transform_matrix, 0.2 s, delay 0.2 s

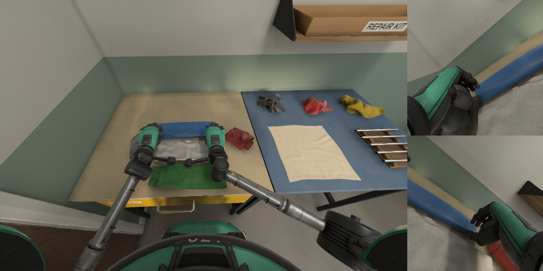R 512 -25 816, 67 4 -74, 74 3 67, 17, tips 15 31 124, 21 63 125, 4 63 125, -12 63 122, -27 65 109. L 514 200 814, 66 2 -75, -75 -2 -66, 17, tips 15 -31 125, 21 -62 126, 4 -63 126, -13 -63 122, -27 -65 110. Base. Head 0 46. Camera 127 0 1303, 61 0 -79, 0 -100 0
right matrix: -0.045 0.743 0.668 0.512 0.999 0.026 0.038 -0.025 0.011 0.669 -0.743 0.816; gripper: 0.017; thumb: 0.015 0.031 0.124; index: 0.021 0.063 0.125; middle: 0.004 0.063 0.125; ring: -0.012 0.063 0.122; little: -0.027 0.065 0.109
left matrix: 0.031 -0.747 0.664 0.514 -1.000 -0.024 0.019 0.200 0.002 -0.664 -0.747 0.814; gripper: 0.017; thumb: 0.015 -0.031 0.125; index: 0.021 -0.062 0.126; middle: 0.004 -0.063 0.126; ring: -0.013 -0.063 0.122; little: -0.027 -0.065 0.110
base: 0.000 0.000 0.000
head: 0.000 0.803

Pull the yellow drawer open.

right matrix: -0.045 0.743 0.668 0.502 0.999 0.027 0.038 -0.025 0.011 0.669 -0.743 0.820; gripper: 0.025; thumb: 0.015 0.027 0.124; index: 0.021 0.067 0.125; middle: 0.004 0.067 0.125; ring: -0.012 0.067 0.122; little: -0.027 0.069 0.109
left matrix: 0.031 -0.747 0.664 0.505 -1.000 -0.025 0.019 0.200 0.002 -0.665 -0.747 0.819; gripper: 0.024; thumb: 0.015 -0.026 0.125; index: 0.021 -0.067 0.126; middle: 0.004 -0.067 0.126; ring: -0.013 -0.068 0.122; little: -0.027 -0.070 0.110
